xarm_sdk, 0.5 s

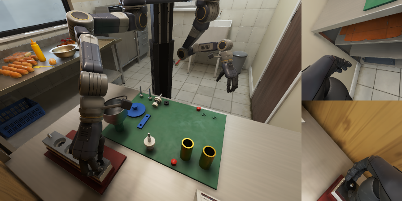R 651 -458 922, 1 0 -100, 90 -44 0, 17, tips 6 34 122, 26 62 125, 6 70 126, -10 41 57, -22 41 52. L 303 270 832, -9 0 -100, -100 0 9, 96, tips 15 12 123, 21 -106 124, 4 -106 125, -13 -107 122, -28 -104 102. Base. Camera 898 -341 1321, -76 17 -63, 26 96 -6
right.set_servo_cartesian([651.0, -457.5, 922.0, 179.8, -0.3, 63.9])
right.set_gripper_position(150)
right.move_thumb(5.7, 33.7, 122.3)
right.move_index(25.6, 61.5, 124.9)
right.move_middle(6.2, 69.7, 125.6)
right.move_ring(-9.8, 41.2, 56.9)
right.move_little(-21.6, 40.8, 51.7)
left.set_servo_cartesian([302.7, 270.2, 832.2, 174.8, 0.0, -90.2])
left.set_gripper_position(850)
left.move_thumb(15.1, 12.0, 123.1)
left.move_index(21.1, -105.7, 124.2)
left.move_middle(4.0, -106.2, 125.3)
left.move_ring(-12.5, -106.9, 121.5)
left.move_little(-28.1, -104.4, 102.2)
base.move(0.0, 0.0, 0.0)

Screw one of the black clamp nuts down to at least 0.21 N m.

right.set_servo_cartesian([649.4, -463.5, 922.5, 179.6, 0.1, 62.8])
right.set_gripper_position(160)
right.move_thumb(5.7, 31.9, 122.6)
right.move_index(26.3, 63.4, 125.1)
right.move_middle(6.0, 71.2, 125.7)
right.move_ring(-9.9, 41.7, 56.5)
right.move_little(-21.9, 40.7, 52.1)
left.set_servo_cartesian([302.3, 269.8, 832.4, 174.9, 0.1, -90.2])
